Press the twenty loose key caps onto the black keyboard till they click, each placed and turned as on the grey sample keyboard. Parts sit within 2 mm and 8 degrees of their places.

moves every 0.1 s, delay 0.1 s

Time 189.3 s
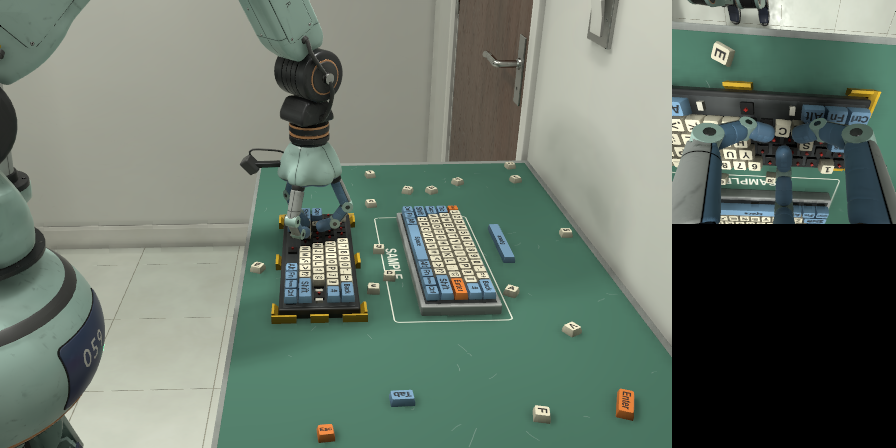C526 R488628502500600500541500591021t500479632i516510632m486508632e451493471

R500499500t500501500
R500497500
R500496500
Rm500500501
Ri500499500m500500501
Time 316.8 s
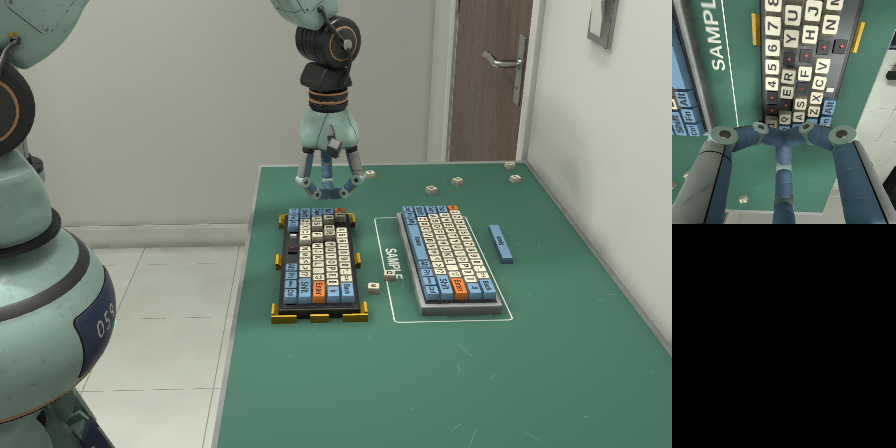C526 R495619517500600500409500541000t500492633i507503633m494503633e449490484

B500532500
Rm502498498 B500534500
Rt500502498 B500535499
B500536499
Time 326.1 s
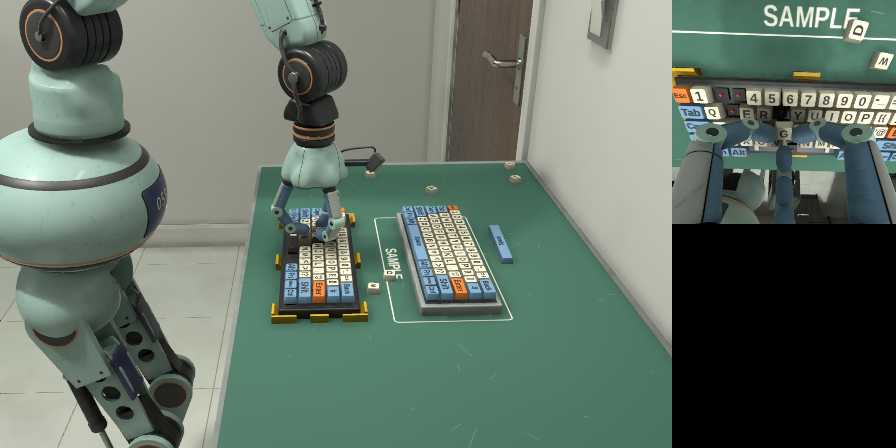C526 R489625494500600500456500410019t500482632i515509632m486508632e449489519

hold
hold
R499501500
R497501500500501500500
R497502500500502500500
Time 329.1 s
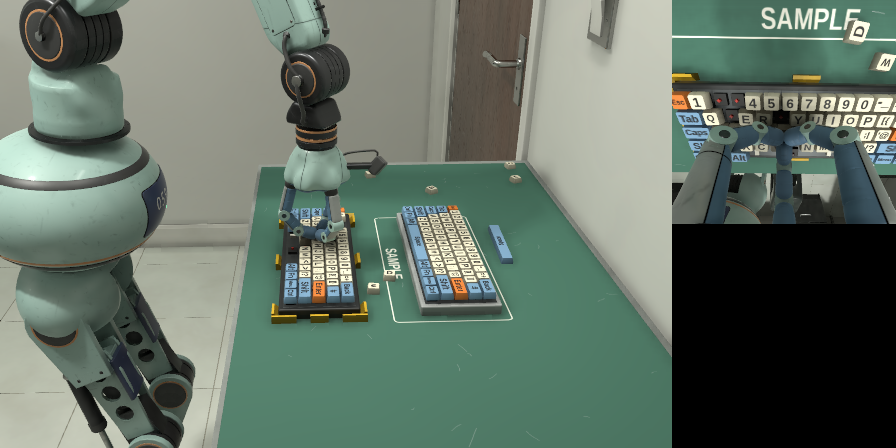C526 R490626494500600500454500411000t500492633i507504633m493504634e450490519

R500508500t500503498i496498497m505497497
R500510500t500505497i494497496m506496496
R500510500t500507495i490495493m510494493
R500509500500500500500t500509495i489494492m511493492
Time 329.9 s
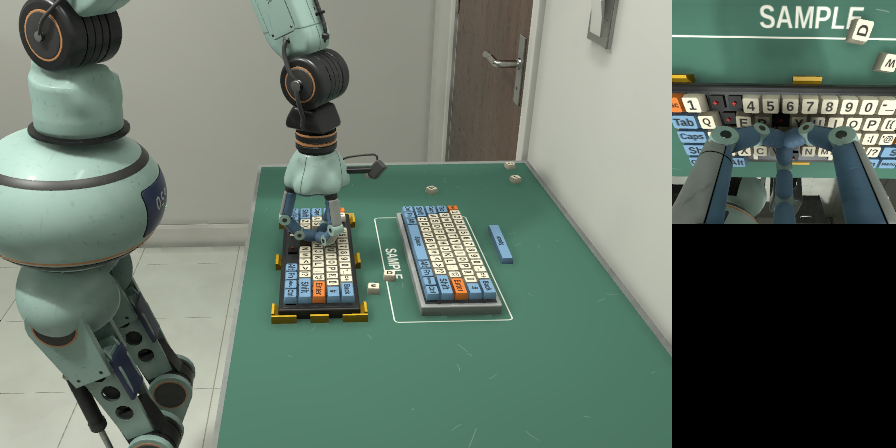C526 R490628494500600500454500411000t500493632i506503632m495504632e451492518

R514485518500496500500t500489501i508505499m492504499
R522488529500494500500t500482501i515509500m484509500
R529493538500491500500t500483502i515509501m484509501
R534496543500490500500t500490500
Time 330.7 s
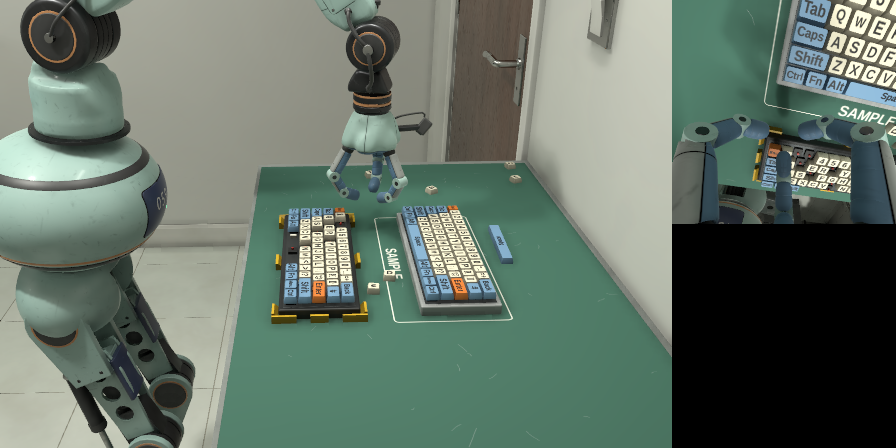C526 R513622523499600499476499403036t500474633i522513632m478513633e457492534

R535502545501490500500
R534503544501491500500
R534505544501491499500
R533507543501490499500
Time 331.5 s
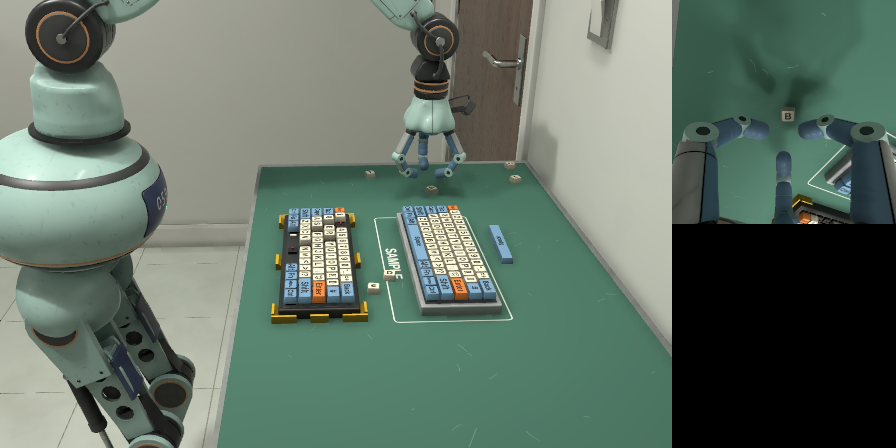C526 R539627557499600499502499400036t500474633i522513632m478513633e471509552

hold
hold
hold
hold
R501512497t500506500i496498500m505498500
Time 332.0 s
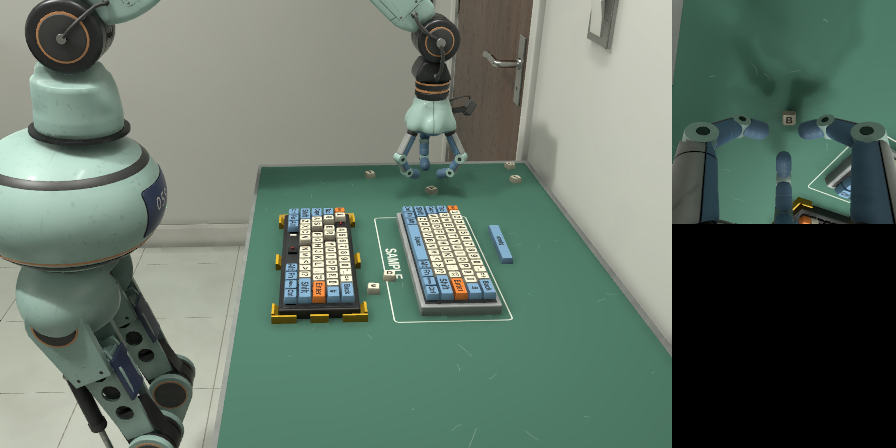C526 R540627557500600500502500400036t500474633i522513632m478513633e472510553

R501522494
R501521495t500506500i496498500m505498500
R501512498t500504500i496498500m505497500
R500505500i496498500m504497500
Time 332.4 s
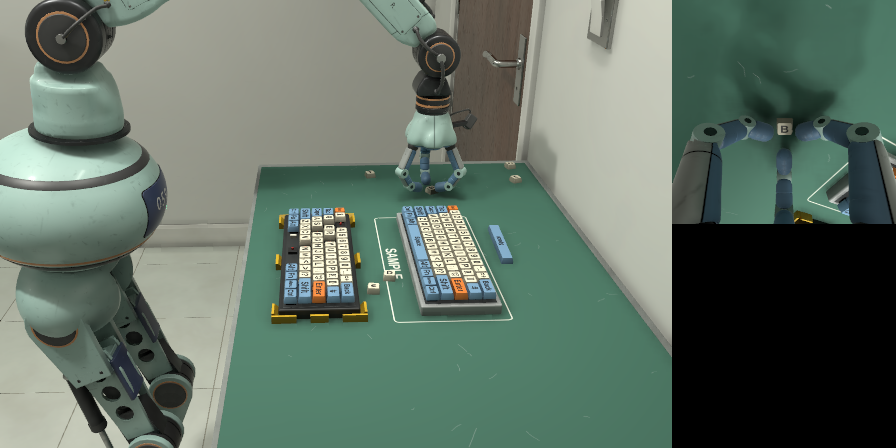C526 R540634556500600500502500400026t500479633i519511633m482511633e474514552

Rt500503500i496497500
Rt500500499i498499499m502499499
Ri499500500m501500500
Rt500501499i499499499m501499499
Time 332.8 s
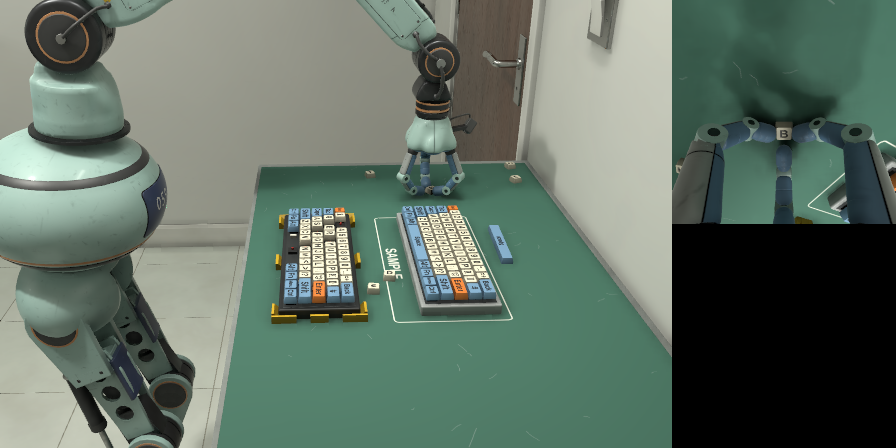C526 R540635556500600500502500400019t500482633i516509633m486508633e475515552

Rm501499499
R500499500i499499499
R498493498
R495486495500501500500
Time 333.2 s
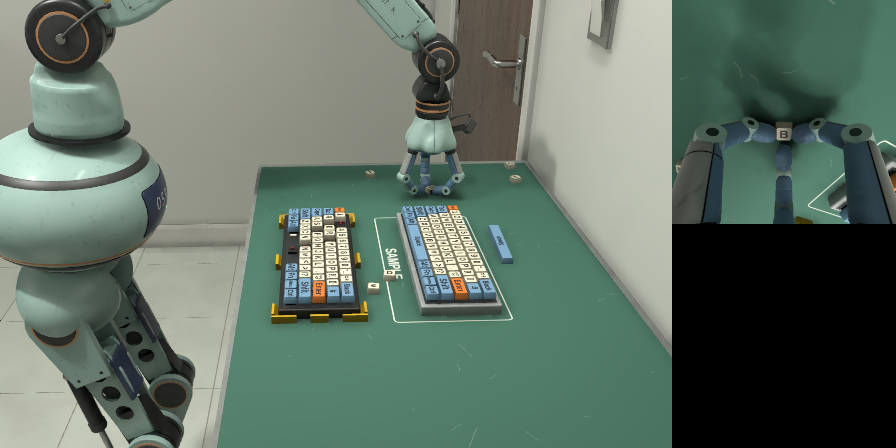C526 R540635556500600500502500400018t500482633i515509632m487508632e475515552

R487482485500504500500
R478482474500506500500
R469483464500508500500
R463487457500509500500
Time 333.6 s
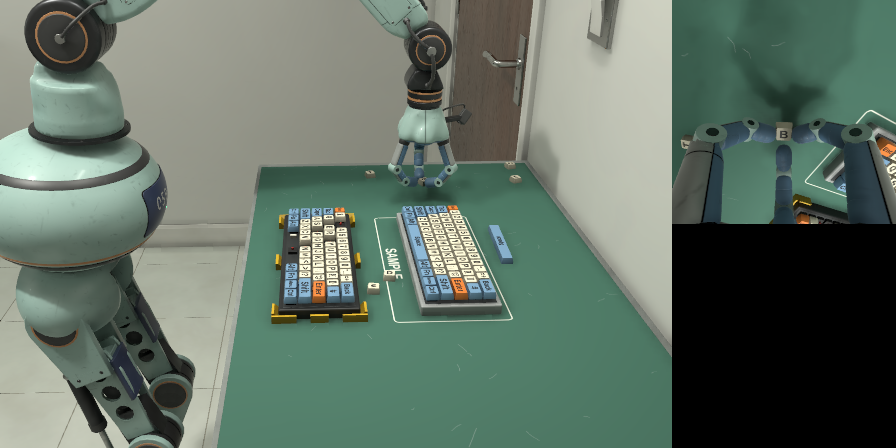C526 R534628549500600500496500400018t500482633i515509632m487507632e470507548

R459490453500510500500
R460493454500510501500
R460495453500510501500
R460496453500510501500
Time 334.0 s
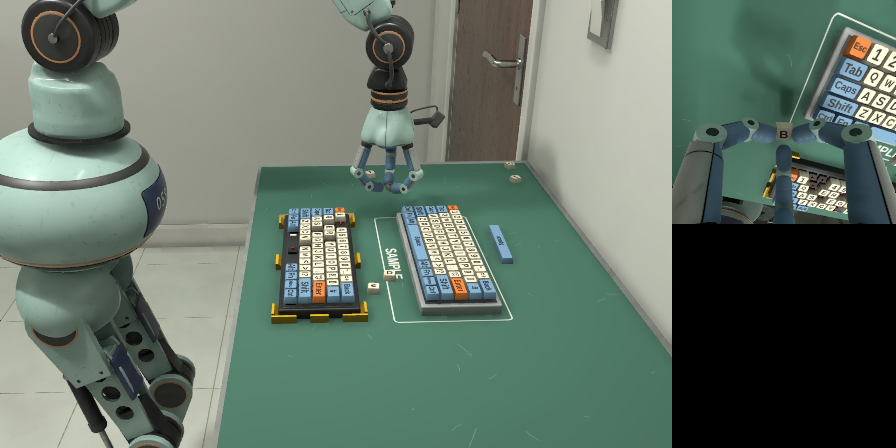C526 R517623530501600500482501402018t500482633i515509632m487507632e460495538

R459498453499510501500
R458500452499510501500
R460502453499510500500
R461504454500509500500
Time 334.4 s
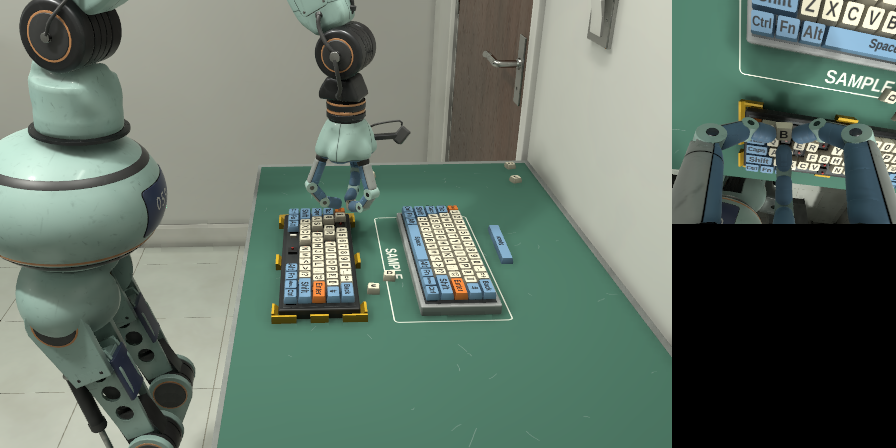C526 R499622509500600500467501406018t500482633i515509632m487507632e452489528

R467507462500508501500
R476509473499506501500
R487506485
hold
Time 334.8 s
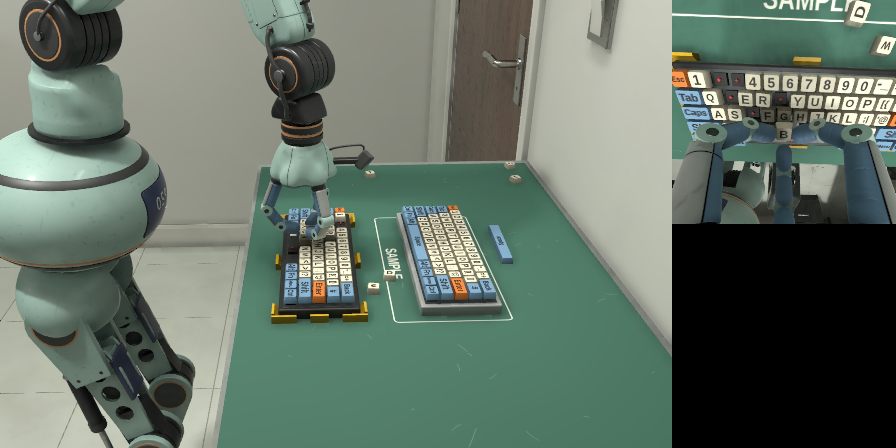C526 R484625493501600501456501410018t500482633i515509632m487507632e447488518

R500500500
hold
R500501500
R500504500
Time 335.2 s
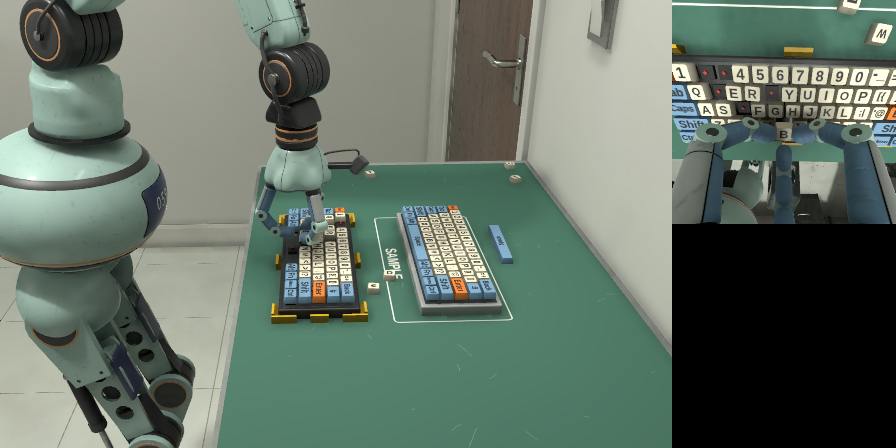C526 R483625491500600500455500411018t500482633i515509632m487507632e447488517

R500507500500499500500
R500506500
R500504500500499500500
hold
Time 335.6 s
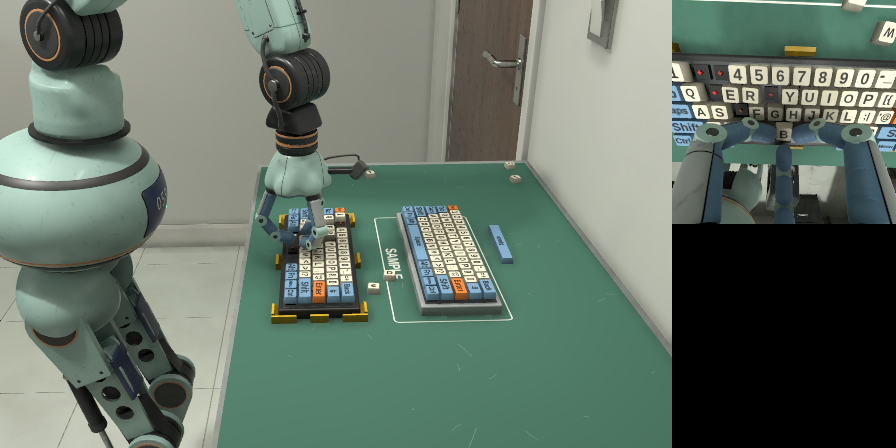C526 R483627491500600500456500410018t500482633i515509632m487507632e448489516

hold
Ri500499500
hold
Rt500499500i501501500m499501500
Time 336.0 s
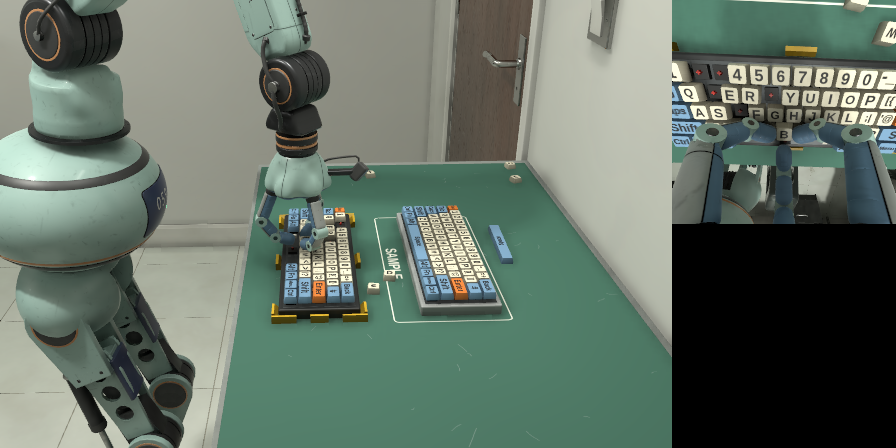C526 R483628491500600500457500410018t500482633i515510632m487507632e448490516

Rt500498500i502501500m498501500
hold
Rt500498500
hold
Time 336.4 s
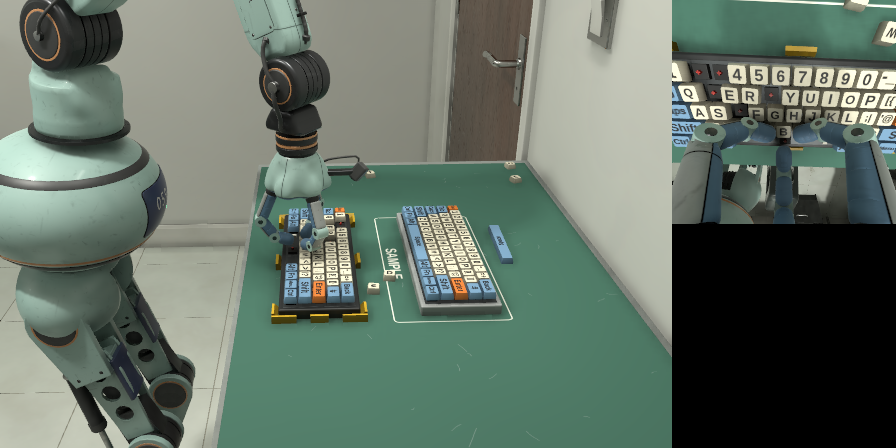C526 R483628491500600500457500410021t500480632i517510632m485508632e448490516

R500498500
R500496500
Rm498501500
R500499500
Rm498501501
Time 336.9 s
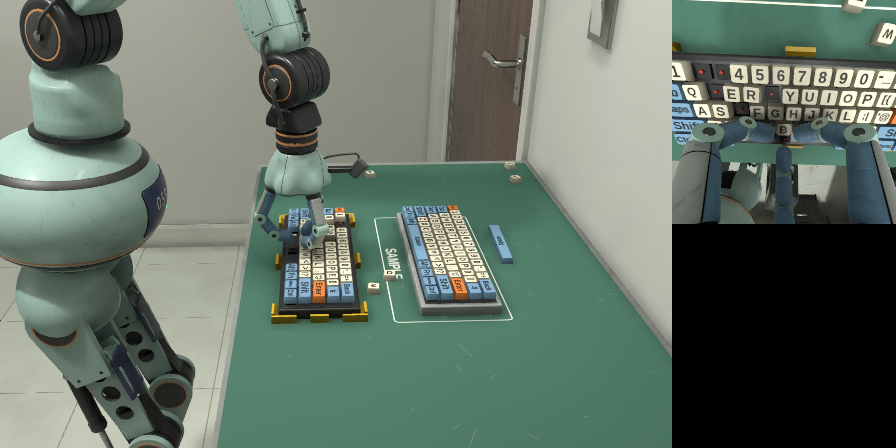C526 R483627491500600500457500410023t500480632i517511632m484509632e447489517

hold
Rt500505500i496497500m504498501
R501500500
R502500500t500505500i496497500m505498500
R503500501t500504500i496497500m505497500
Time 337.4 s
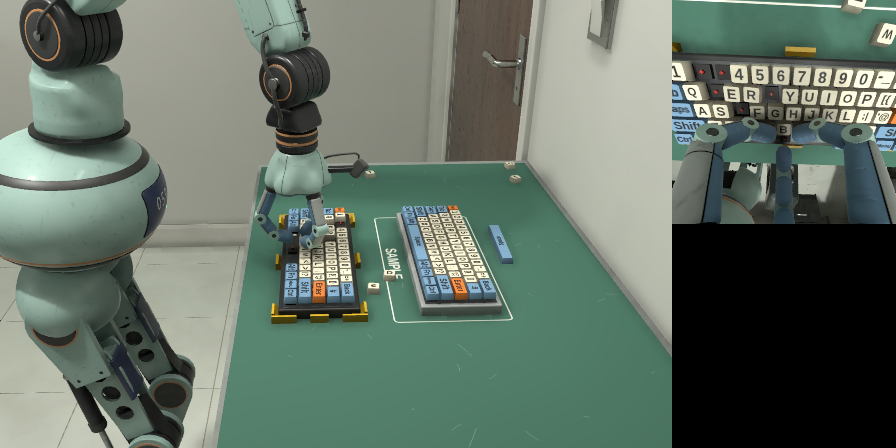C526 R484627491500600500457500410017t500483632i514509632m486508633e447489517

R503500501t500504500i496497500m505497500
R503500500t500504500i496497500m505497500
R503500500t500504500i496498500m505497499
R503500500t500504500i496498500m505497499
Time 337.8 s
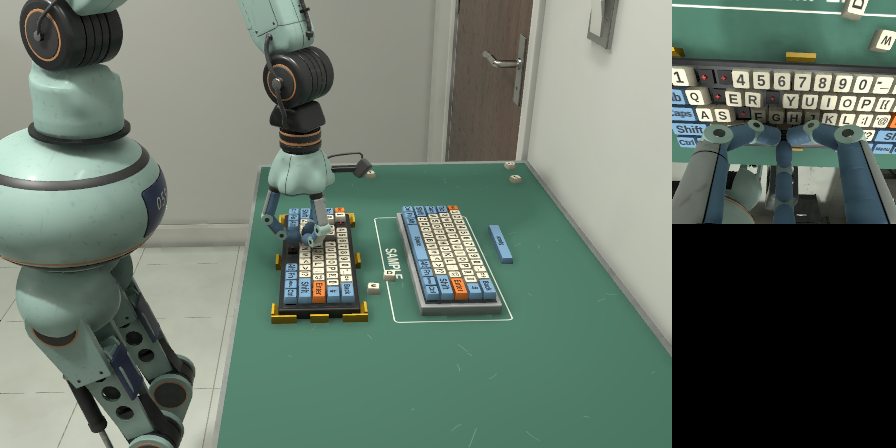C526 R485627492500600500457500410006t500488632i510505633m491505633e448489517

Rt500504500i496498500m504498500
R500502500t500505500i495498500
R500504500t500501500i499499499m501499499
R500508500t500503498i495497497m505497497
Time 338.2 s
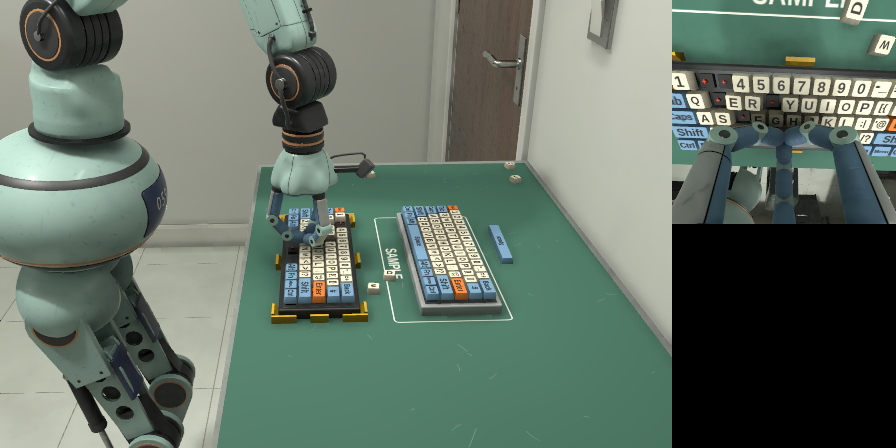C526 R486627492500600500457500410000t500492633i507504634m494504634e448490517

R500511500m505497497
R500510501t500504498i494497497m507496497
Rt500506496i491495494m510495494
Rt500507496i489494493m512494493
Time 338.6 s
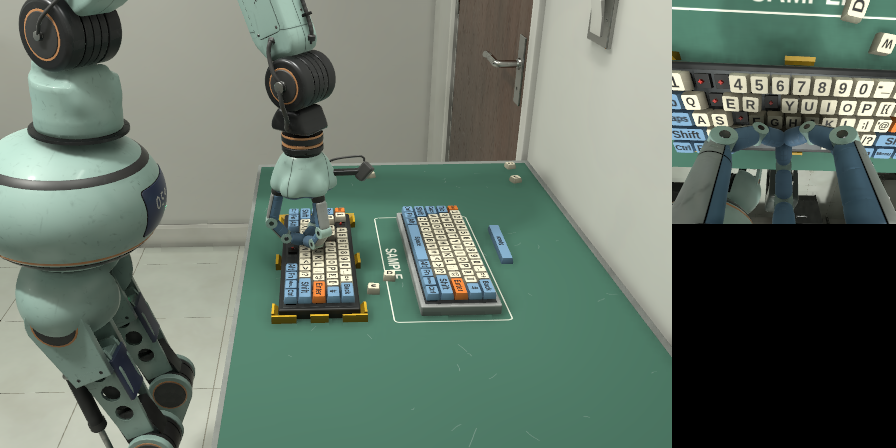C526 R485628491500600500457500410000t500492632i507504632m494503632e449490516

Rt500507496
R501507502m511494493
R504498504500497501500t500500498i495498496m505498496
R509489508500491501500t500489502i506505500m493505500
R521486517500480502500t500482502i514509500m485510500
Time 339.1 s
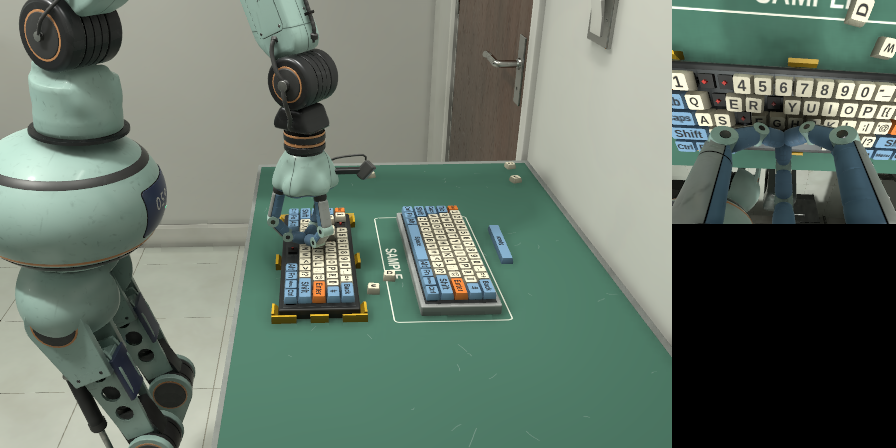C526 R487627492499600500460499408000t500492632i507503632m494503632e449490517

R532489526499469504500t500483503i515509501m484510501
R541494534498460505500t500490500
R546496538497454504500
R547497539497452504500
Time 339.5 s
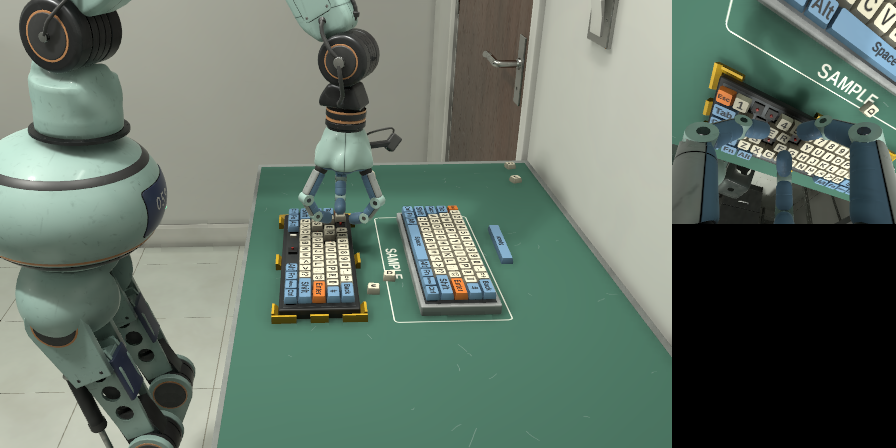C526 R501623504494600495510496401034t500474634i521512633m478513633e454491525

R546498540496452503500
R546499539495453502500
R547499540495452501500
R546500539495452500500
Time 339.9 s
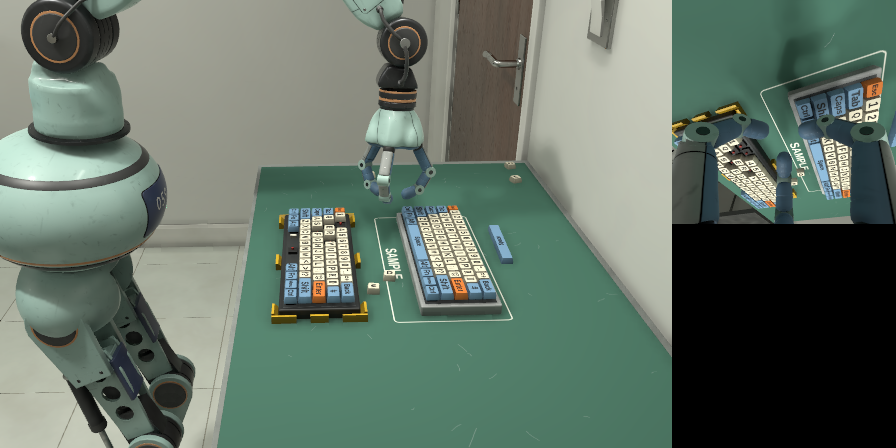C526 R523622521496599484575492434036t500474633i522513633m477513633e463498538

R546501538494452498500
R546501539495452497500
R546501539495452497500
R546501537496452496500
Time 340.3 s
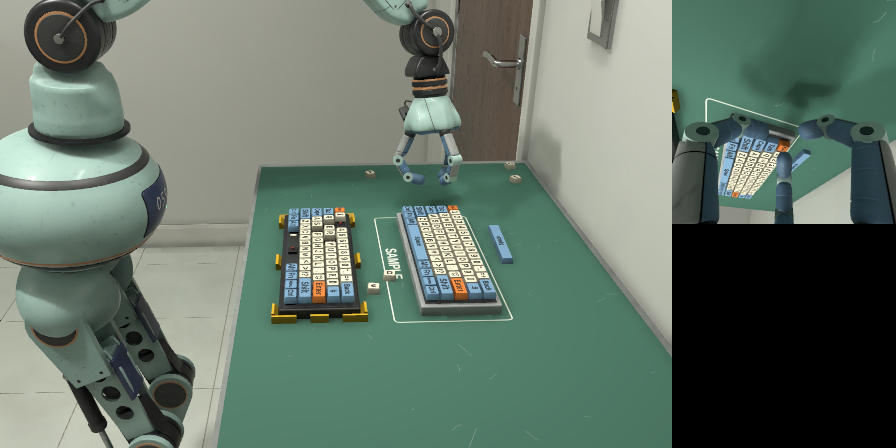C526 R544622539512597479599488502036t500474633i522513633m477513633e469505548

R544502536497453495500
R541503533498457494500
R537503530499461494500
R535502527500464495500
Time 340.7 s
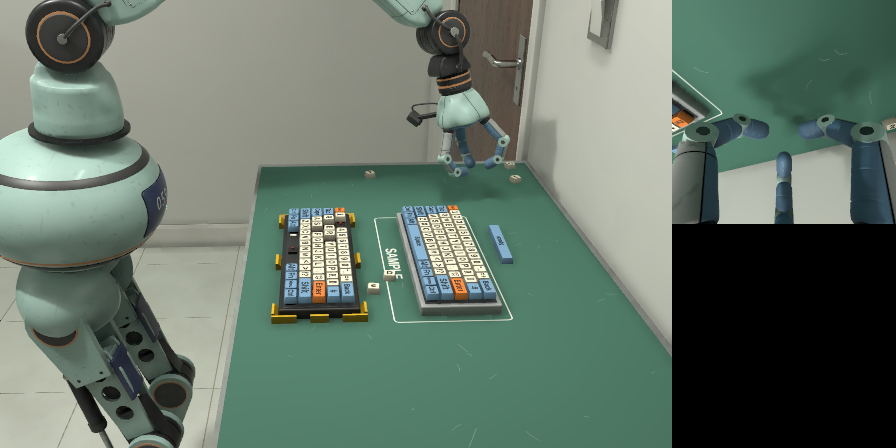C526 R563623554530595488575485565036t500474633i522513633m477513633e473512554

R533503524500467495500
R531504522501469495500
R529505522501470495500
R525506518502474496500
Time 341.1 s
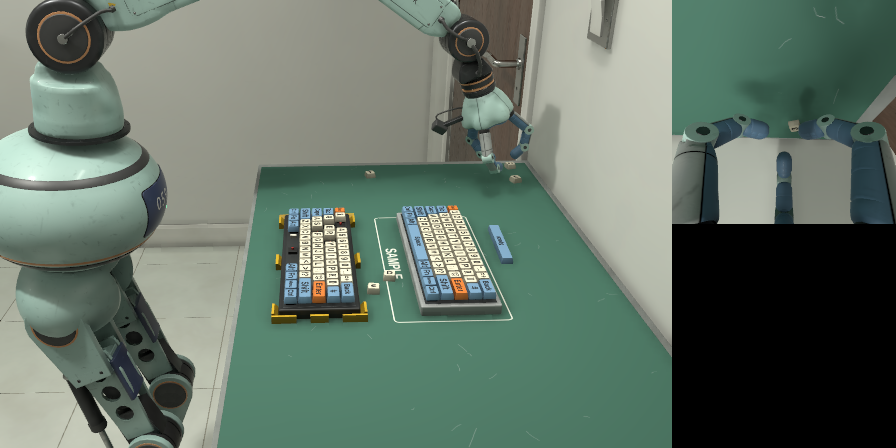C526 R577624566537593505533482593036t500474633i522513633m477513633e478522555

R520507513502480497500
R512504507501489498500
hold
hold
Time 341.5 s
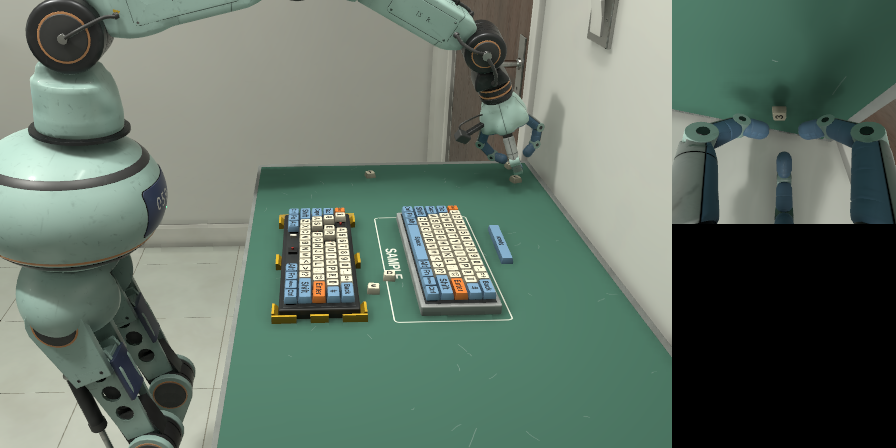C526 R585626571537592515509480598036t500474633i522513633m477513633e482534555

hold
R500501500501500500500
hold
R501502498t500502499i499499499m501499499
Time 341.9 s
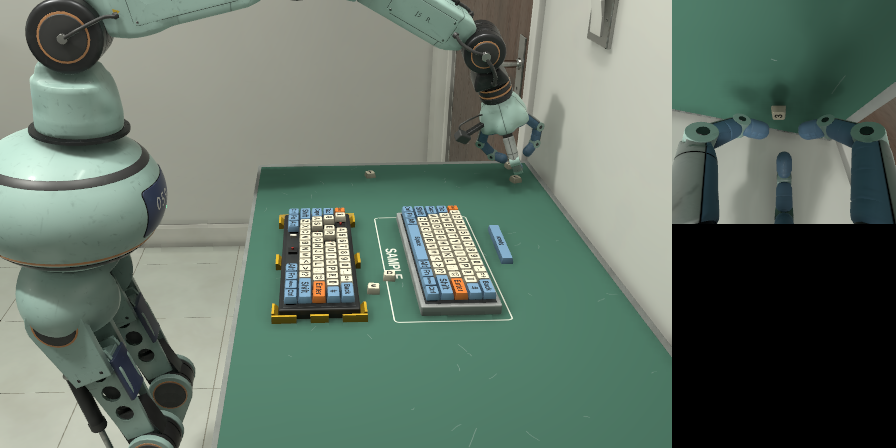C526 R584626572537591516509479597036t500474633i522513633m477513633e482534555

R505505496t500505498i496498498m504497498
R507510496t500502500i499500500m501499500
R506516499t500503499i496498499m504498499
R504516501t500504498i494496497m506497497
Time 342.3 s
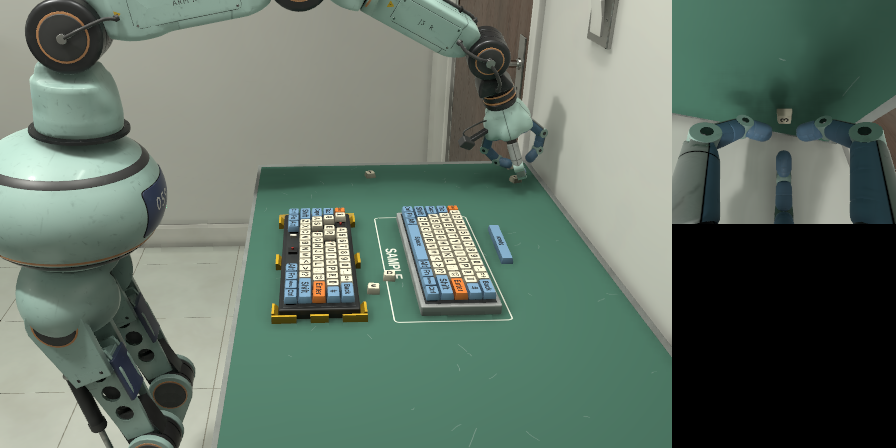C526 R587629570537591516509479597031t500477632i520512632m479512632e483538554

R502512502t500499500i500499500m501500500
R501507501t500501500i497498499m503498499
Rt500499502i501501502m499500502
R500501500t500502499i497498499m503498499
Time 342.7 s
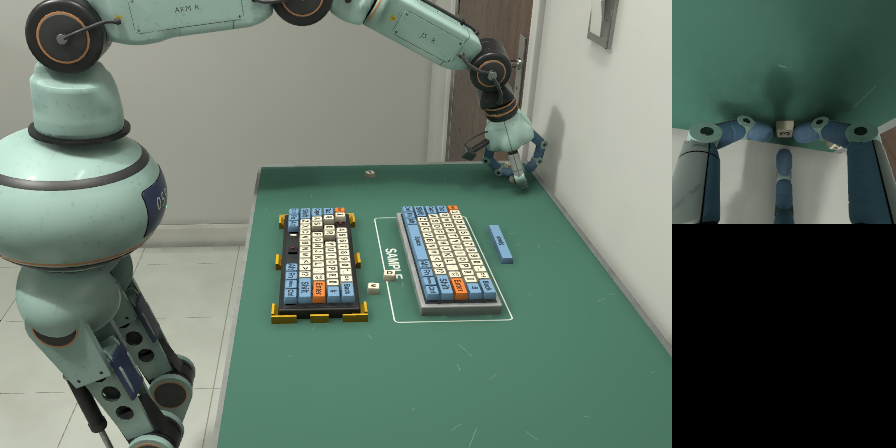C526 R587634571537591516509479597025t500478631i517509631m483510631e484544554

Rt500501500i500500501m500500501
Rt500500501i501501502m499501502
Rm498501502
Rt500504501i497499501m503498501
Rt500501500i499499499m501499499
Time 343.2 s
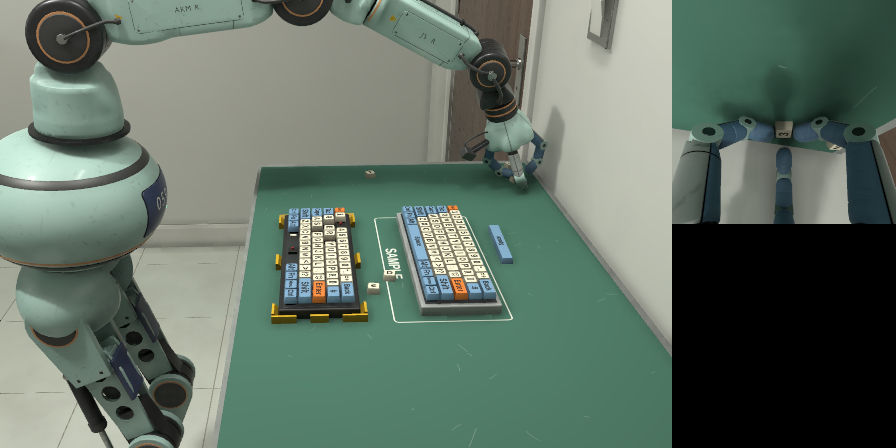C526 R587634571538591516509479597025t500479632i517510633m483510633e484544554

Rt500501500i498499499m502499499
Rt500501499i499499499m502499499
Rt500501500
Ri499499500
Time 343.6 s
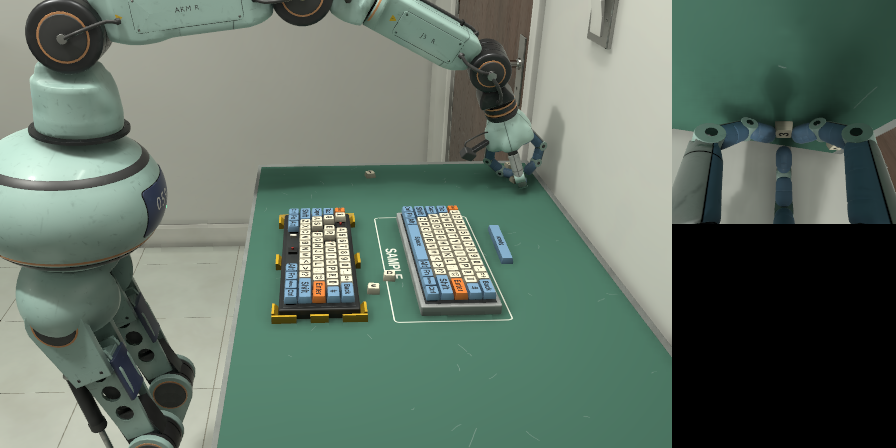C526 R587634571537591516509479597020t500481632i515509632m485508632e484544554

hold
hold
R498494499500503500500
R496488497500507500500
R492486495500513500500i498499499
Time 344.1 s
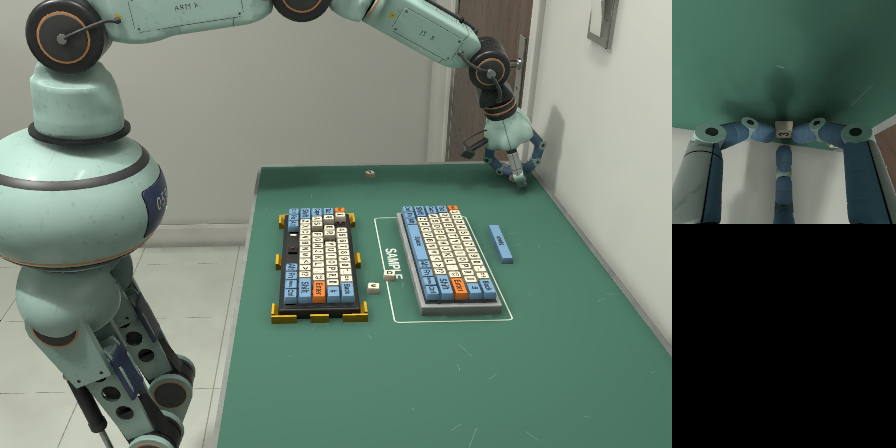C526 R587632570538591515512479597019t500481632i515509632m486508632e483542555

R488489493500519500500
R485491491499525500500
R483493489499528501500
R483493489500529501500t500501499
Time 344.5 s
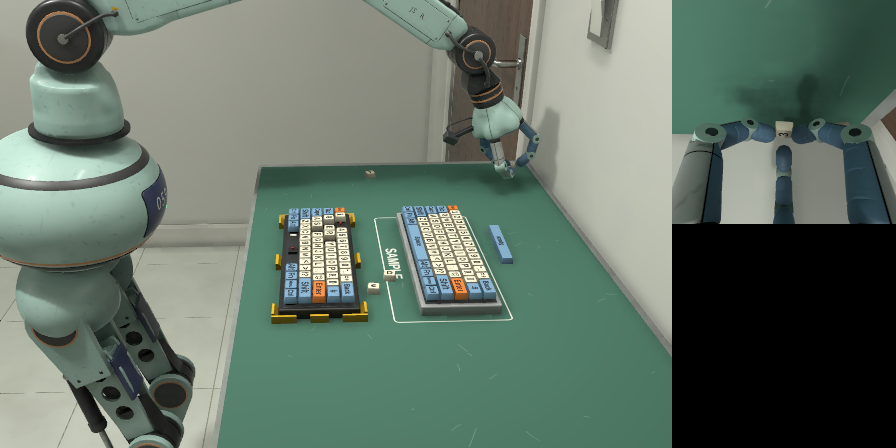C526 R581628567541591502541480589018t500481633i514509632m486508632e480530556

R483494489500529500500
R482495488500531501500
R481496487500534501500
R478496485499539501500
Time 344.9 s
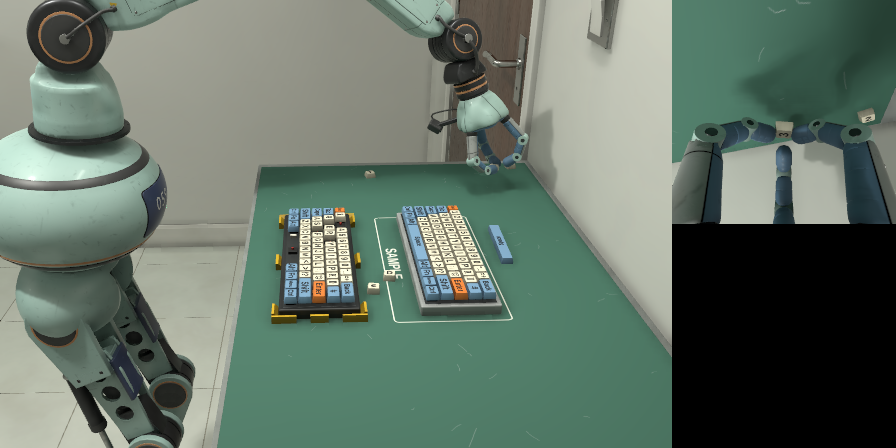C526 R573625561537591485576479561018t500481632i514509632m486508632e477522559

R475496484499543500500
R473496482500547500500i500498500
R471496480500551501500
R471497480500552501500
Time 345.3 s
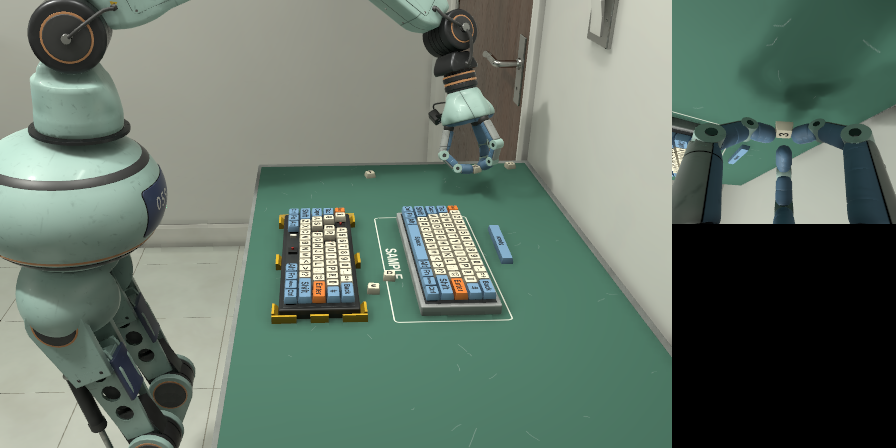C526 R562623553520591465598479501019t500481632i515509632m486508632e476521562

R471498479500553501500
R471498478500553501500
R471498478500552501500
R470499478500553501500
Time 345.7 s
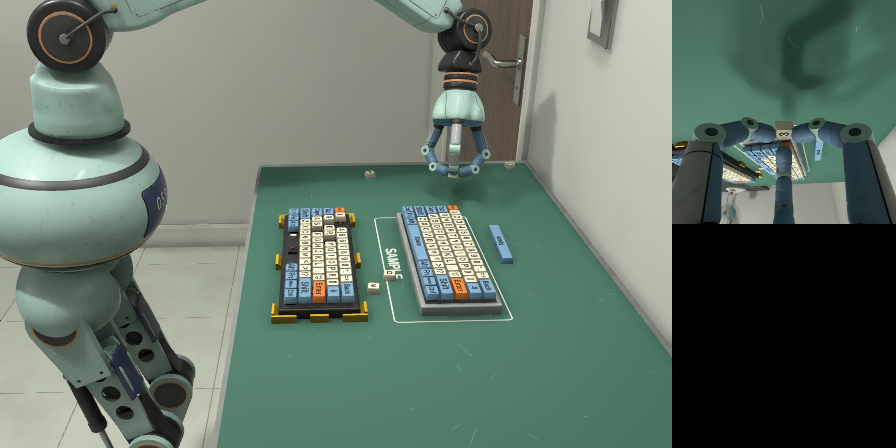C526 R548622543489591461569479431019t500481632i515509633m486508632e478524559

R471499478500552501500
R471499477501552501500
R471499476501552501500
R470499476500553501500
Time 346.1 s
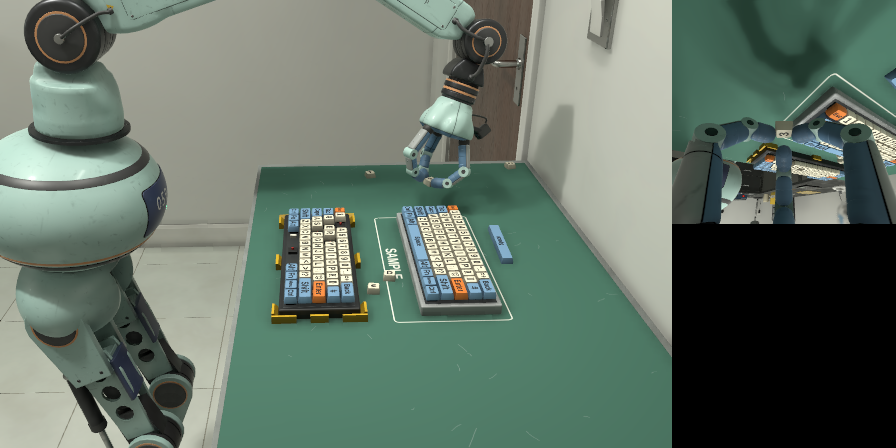C526 R534622534464592482499480402019t500481632i515509633m486508632e479525548

R470500477500551501500
R469500476500552500500
R469500476500551500500
R468500475500552501500
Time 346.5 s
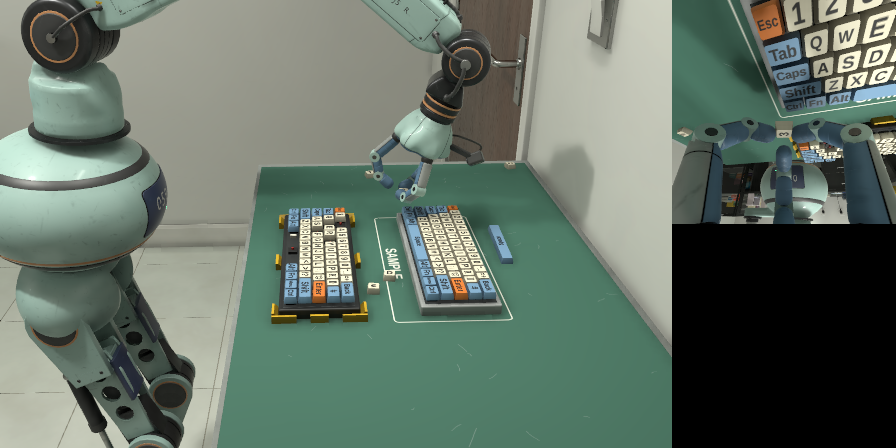C526 R520622524462592513430480432019t500481632i515509633m486508632e475517533

R468502476500552501500
R468503477500551500500
R468503477500550500500
R473505480500542500500
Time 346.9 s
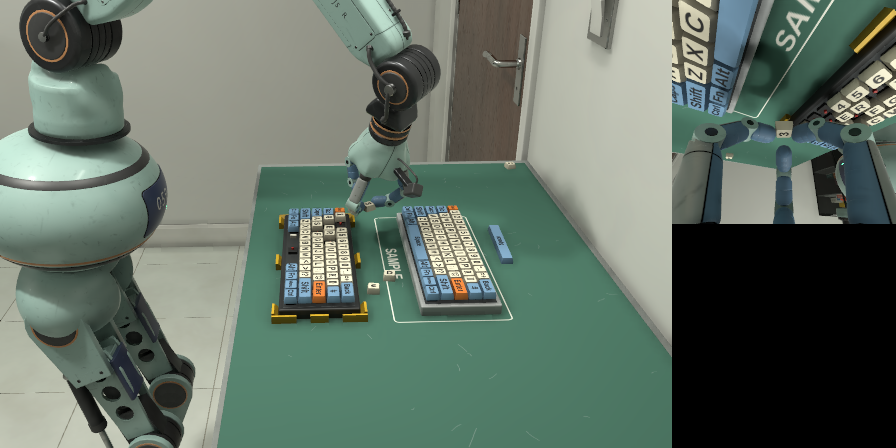C526 R507623515482592536402480502019t500481632i515509633m486508632e464505520

R480507486500532501500
R489505493500518501500
hold
R500500500500500500500
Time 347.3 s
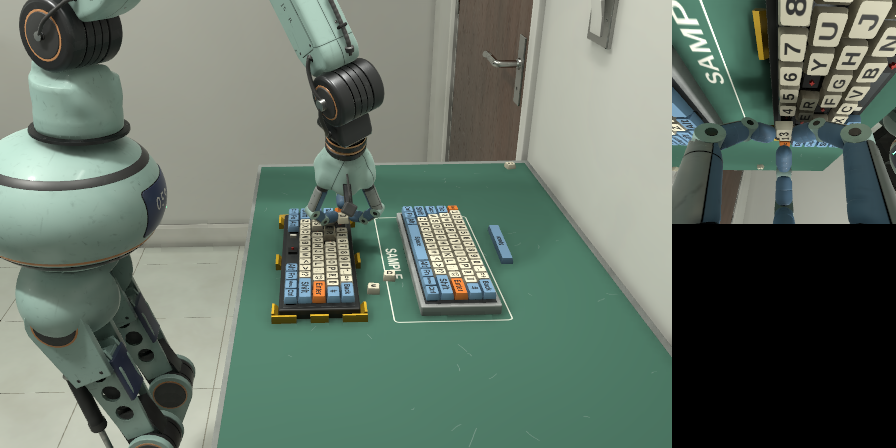C526 R499625510497591541411480540019t500481632i515509633m486508632e456499513

hold
hold
R499501500500501500500
R498503501500502500500
R498503501
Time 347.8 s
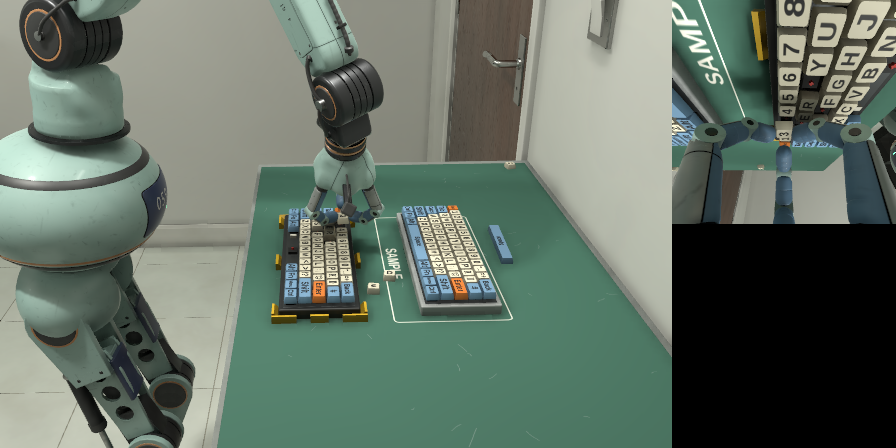C526 R499625510498591541411480541019t500481632i515509633m486508632e456499513

R499503500
R500502500t500501500i498499498
R500502500
hold
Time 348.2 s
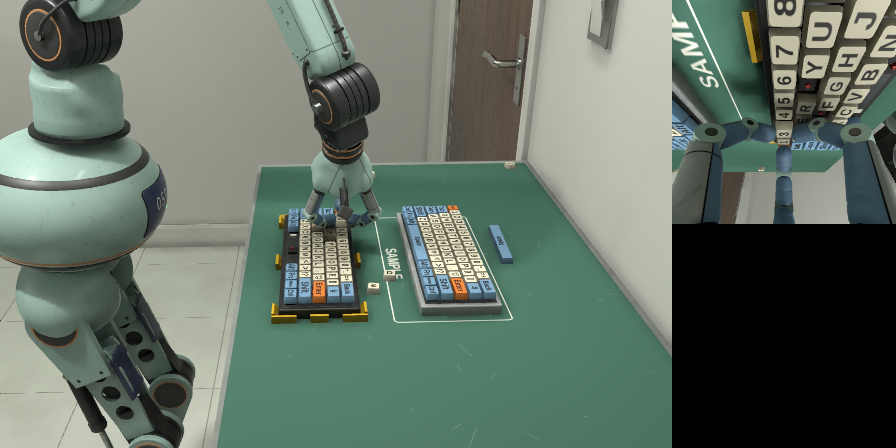C526 R499626510498591541411480542019t500481632i515509633m486508632e456499513

hold
hold
R499499500500496500500
R499499500500493500500i500498500
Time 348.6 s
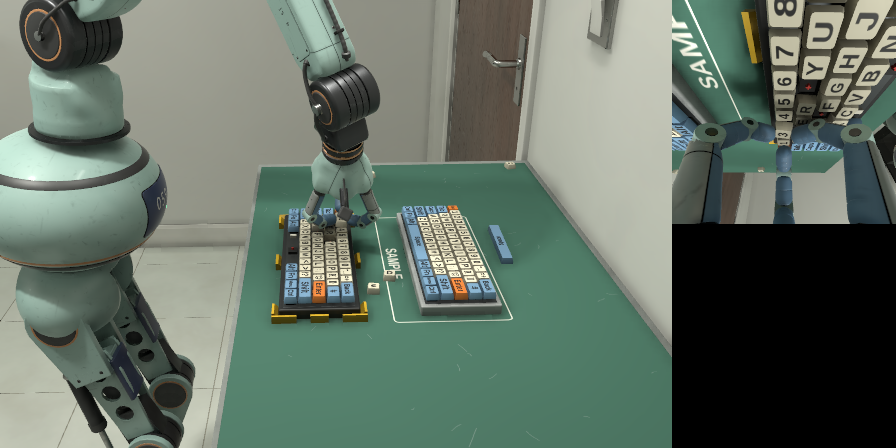C526 R499626510498591541411480542018t500481633i514509632m486508632e456499513

R500500500500495500500
R500501500
hold
hold
